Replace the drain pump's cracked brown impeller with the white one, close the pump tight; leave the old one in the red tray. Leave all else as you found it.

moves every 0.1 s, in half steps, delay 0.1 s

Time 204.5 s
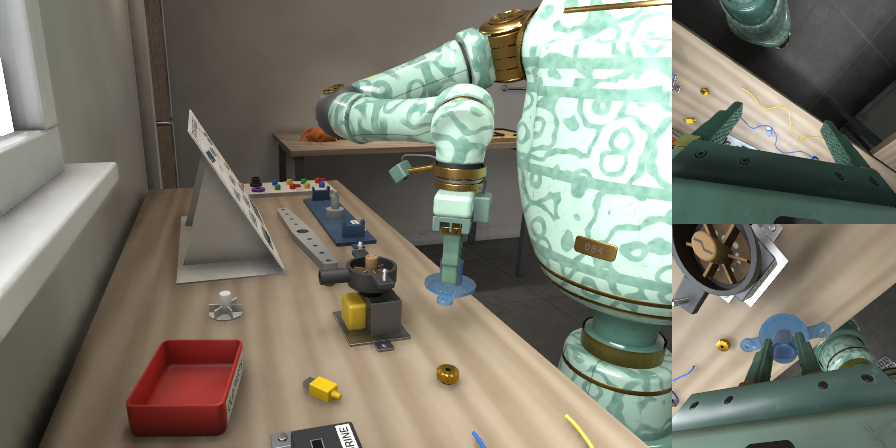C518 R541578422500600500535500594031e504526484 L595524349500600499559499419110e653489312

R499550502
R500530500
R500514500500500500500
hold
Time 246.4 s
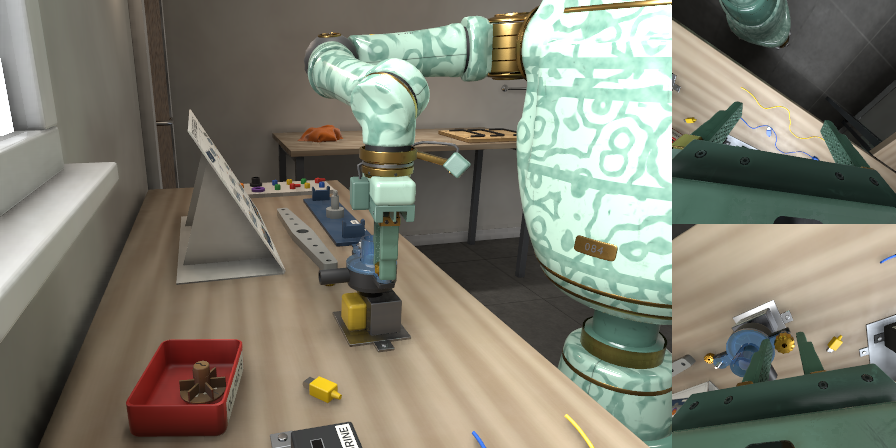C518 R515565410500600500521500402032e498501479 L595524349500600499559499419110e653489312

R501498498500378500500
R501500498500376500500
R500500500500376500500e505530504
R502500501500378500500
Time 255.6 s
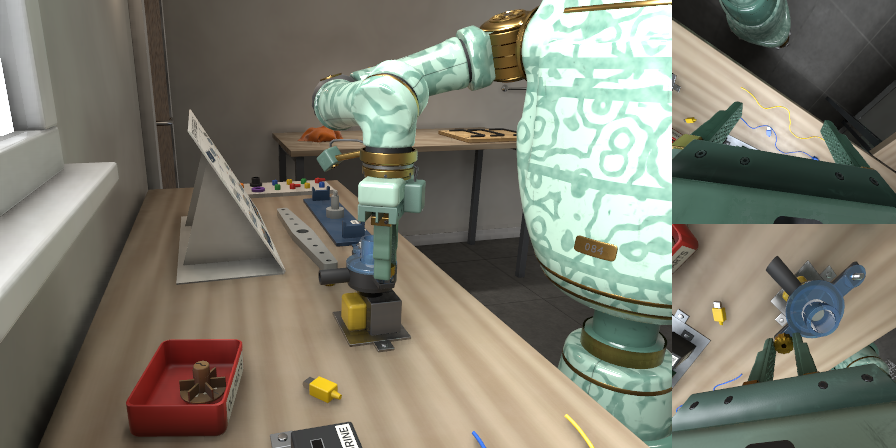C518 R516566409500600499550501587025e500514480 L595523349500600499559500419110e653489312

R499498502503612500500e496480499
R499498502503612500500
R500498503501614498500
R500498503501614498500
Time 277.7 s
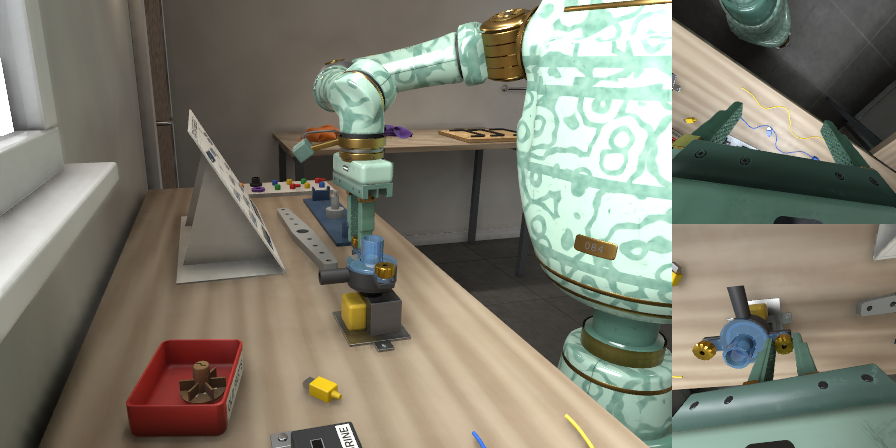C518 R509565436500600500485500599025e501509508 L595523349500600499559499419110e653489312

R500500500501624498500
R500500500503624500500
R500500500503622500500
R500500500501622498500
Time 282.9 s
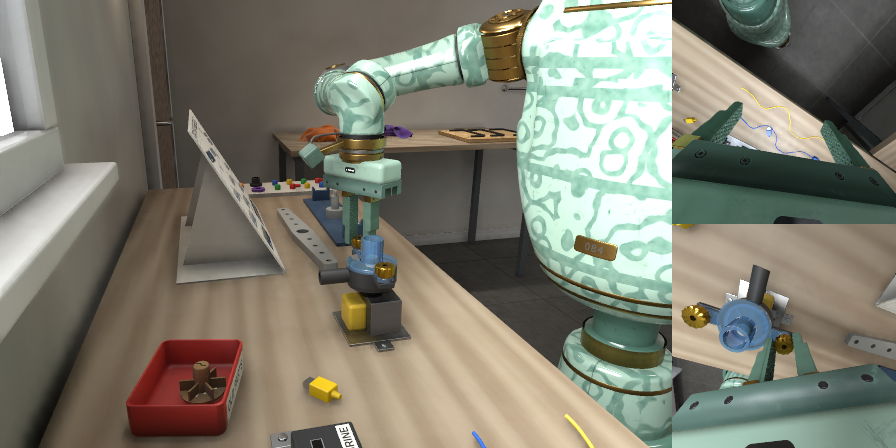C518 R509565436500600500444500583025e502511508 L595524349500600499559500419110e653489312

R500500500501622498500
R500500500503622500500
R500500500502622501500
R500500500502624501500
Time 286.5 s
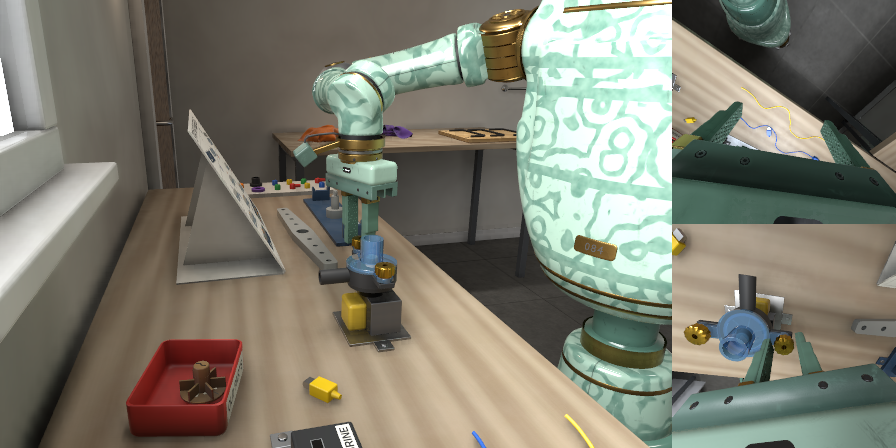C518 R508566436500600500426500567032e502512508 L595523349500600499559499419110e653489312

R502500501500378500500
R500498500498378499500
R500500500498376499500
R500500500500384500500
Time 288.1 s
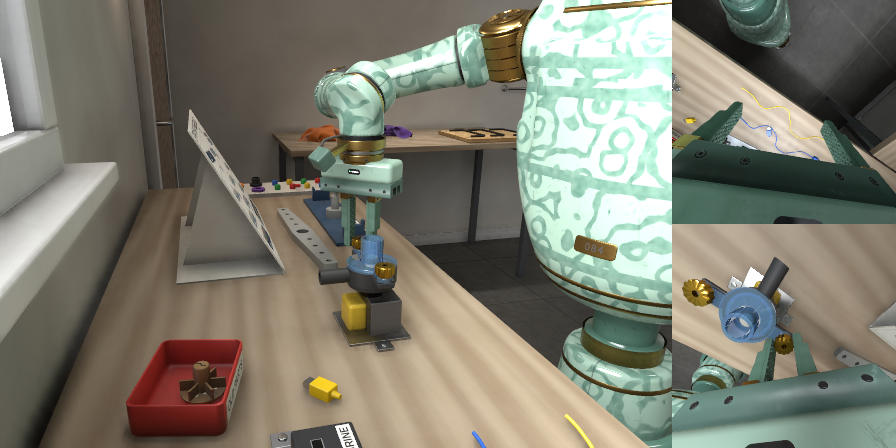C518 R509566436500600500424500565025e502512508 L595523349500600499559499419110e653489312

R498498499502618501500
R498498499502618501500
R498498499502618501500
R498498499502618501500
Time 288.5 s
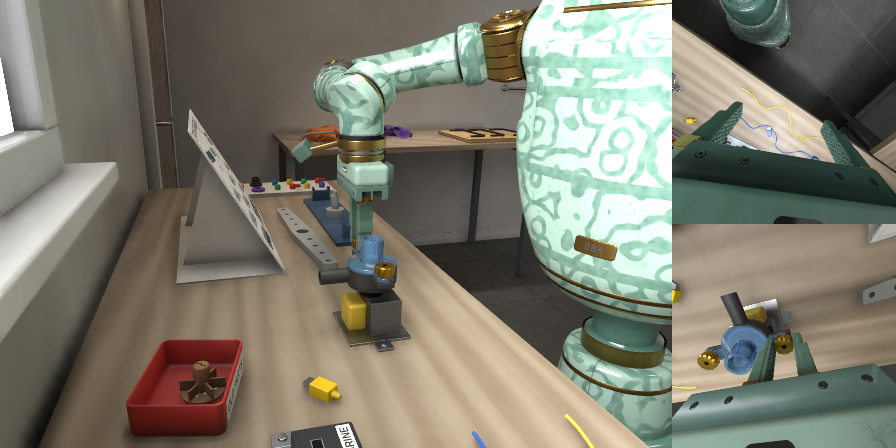C518 R509566436500600500499500600025e501509508 L595523350500600499559499419110e653489312

R498498499502618501500
R498498499502618501500
R498498499501618498500
R498498499501618498500
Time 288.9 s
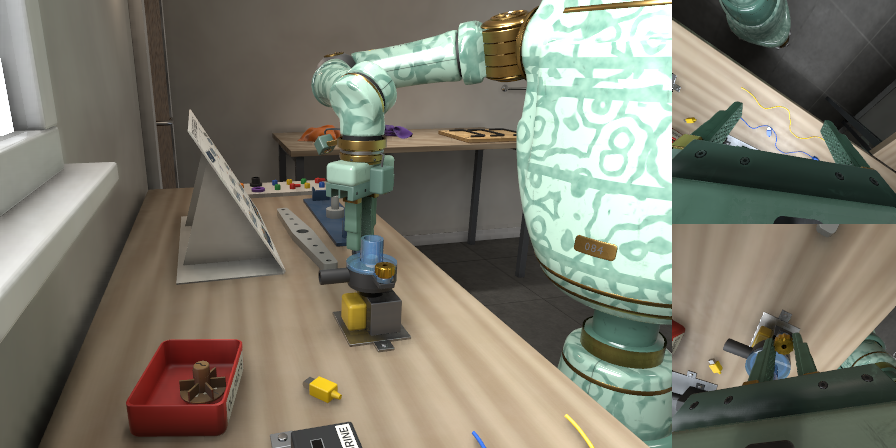C518 R509566436500600500575500566025e501506508 L595523349500600499559499419110e653489312

R498498499501618498500
R498498499502618501500
R498498499503618500500
R498498499500618500500
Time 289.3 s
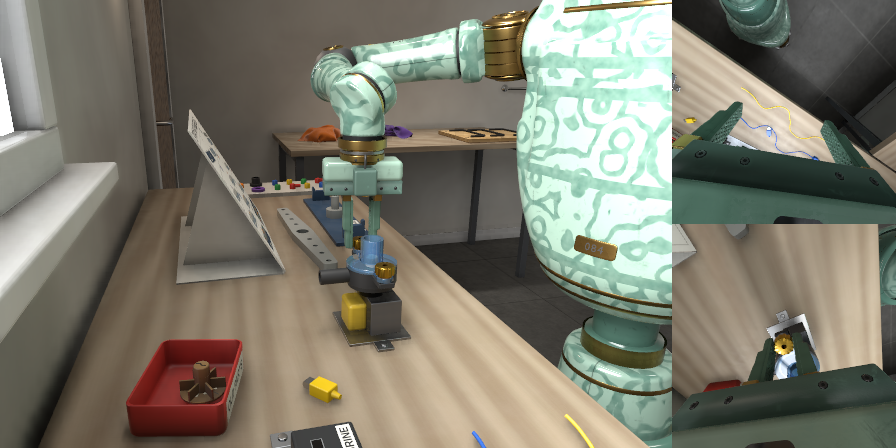C518 R509566436500600500599500486025e500503507 L595523349500600499559499419110e653489312

R498496499500618500500
R498496499500618500500
R500500500500500500500
hold
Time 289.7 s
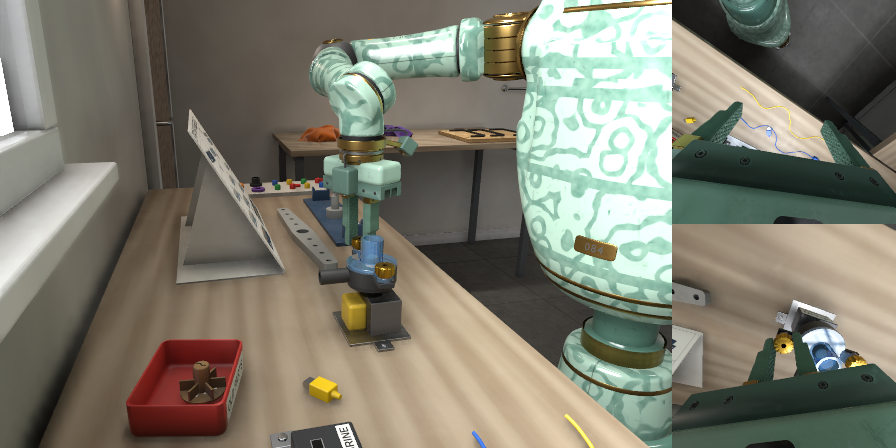C518 R509566436500600500577500437025e500501507 L595524349500600499559500419110e653489312

hold
hold
hold
R502500501500504500500
R502500501500524500500
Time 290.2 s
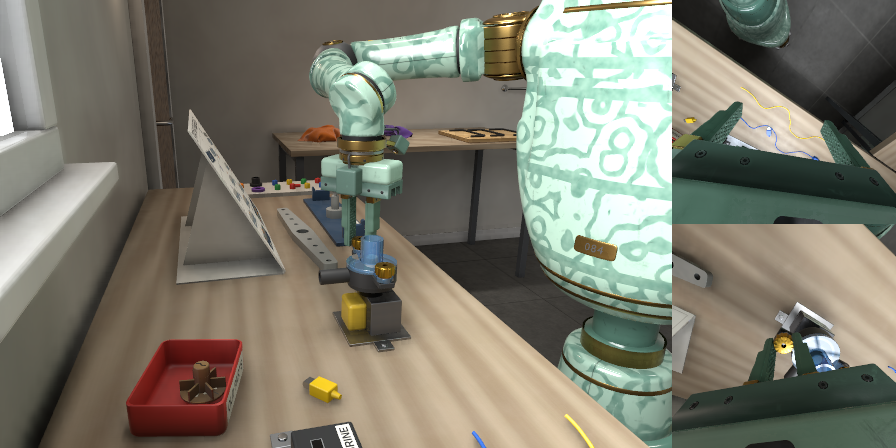C518 R509566436500600500584500446024e500501507 L595524349500600499559500419110e653489312

R500500503500546500500
R500500503500556500500
R502500504500560500500
R500500503500562500500
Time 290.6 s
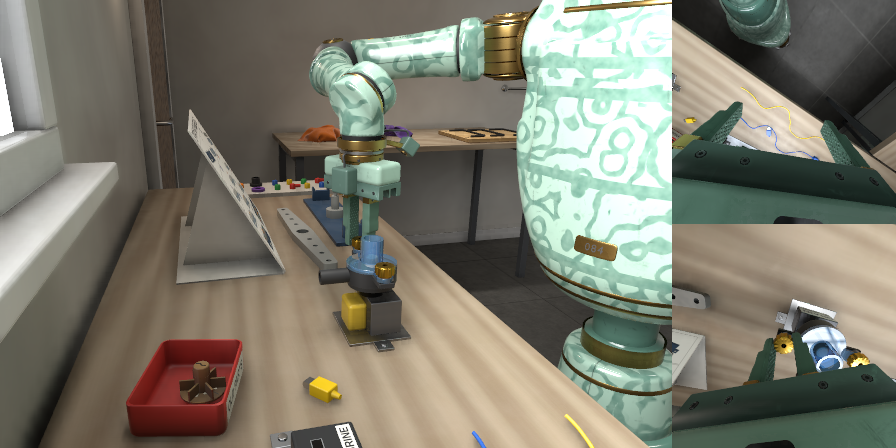C518 R509566436500600500560500420025e500500507 L595524349500600499559500419110e653489312

R500500503500562500500
R499500502500562500500
R499500502500556500500
R499500502500536500500
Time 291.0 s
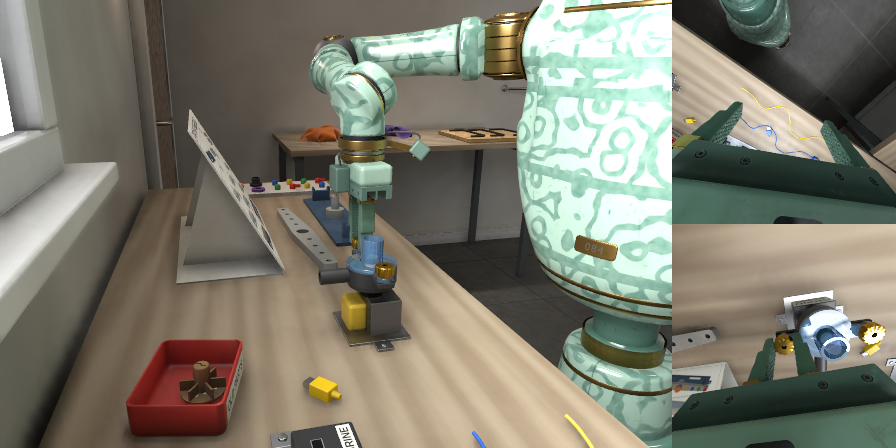C518 R509566436500600500522500403025e500499507 L595524349500600499559500419110e653489312

hold
hold
hold
hold
R500500503502502501512
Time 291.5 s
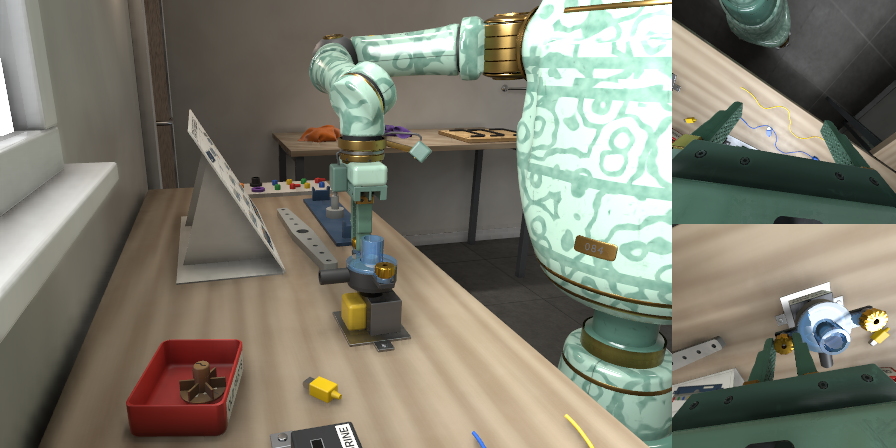C518 R509566436500600500517500401024e499499507 L595524349500600499559500419110e653489312

hold
hold
hold
R500494500
R500474500
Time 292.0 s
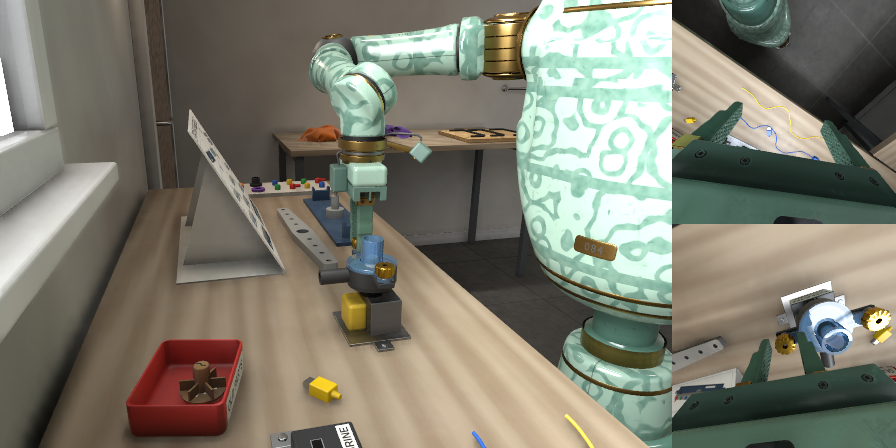C518 R509566436500600500516500401036e499499507 L595524349500600499559499419110e653489312

R503448500
R517422504
R538410510
R566422518
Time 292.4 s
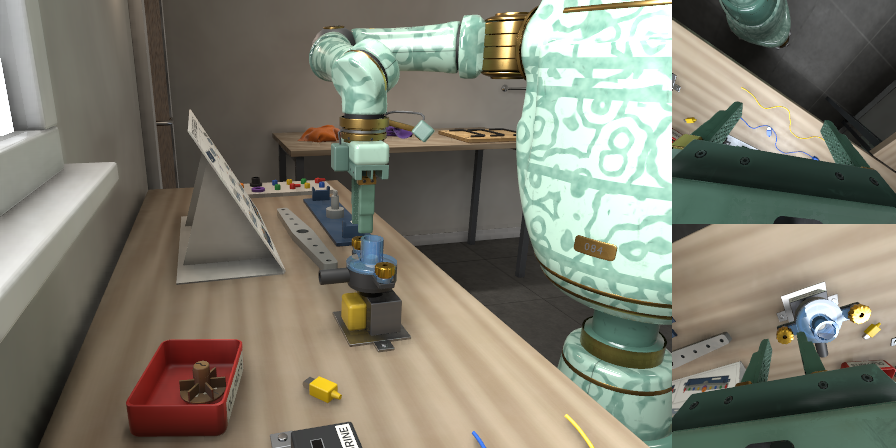C518 R511554437499600500516500401036e500491508 L595524349500600499559499419110e653489312

R585442523501500498534
R579460520
R563470515
R536484509
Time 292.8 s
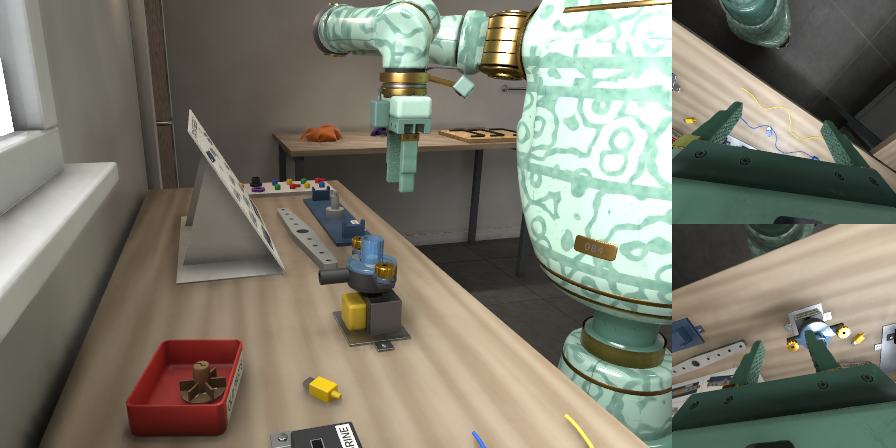C518 R526542441499600500516500401070e500483507 L595524349500600499559499419110e653489312

hold
hold
hold
hold
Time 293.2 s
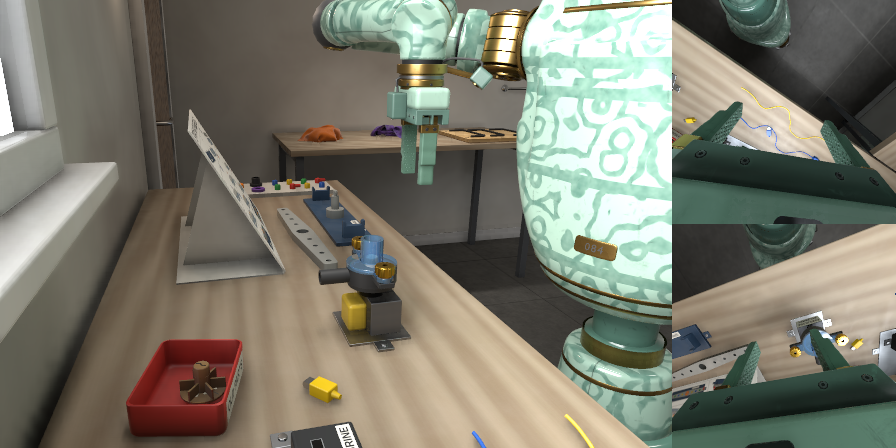C518 R529541441500600500516500401070e500483507 L595524349500600499559499419110e653489312

hold
hold
hold
hold
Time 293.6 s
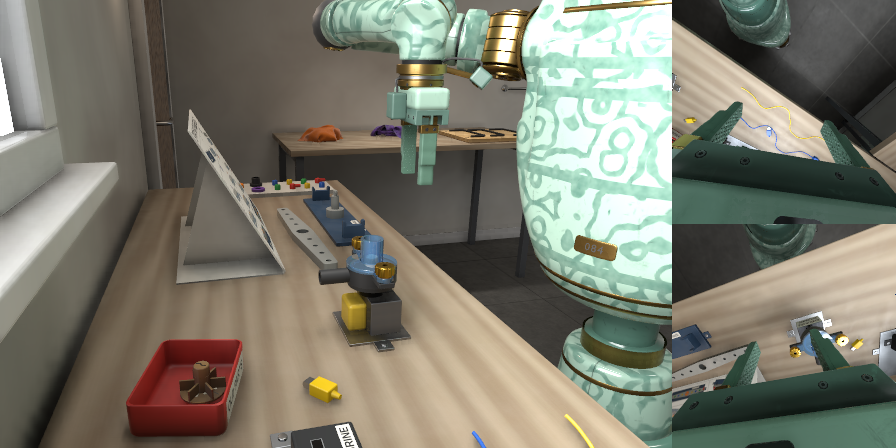C518 R529541441500600500516500401070e500483507 L595523349500600499559499419110e653489312

hold
hold
hold
hold
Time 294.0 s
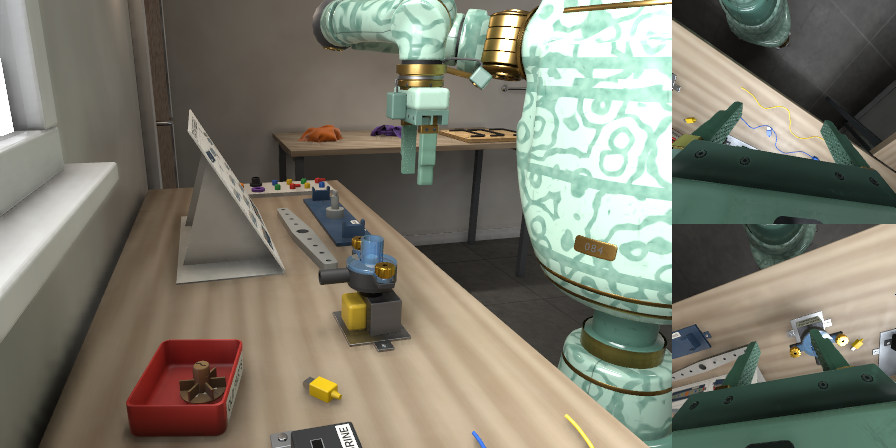C518 R529541441500600500516500401070e500483507 L595524349500600499559499419110e653489312

done
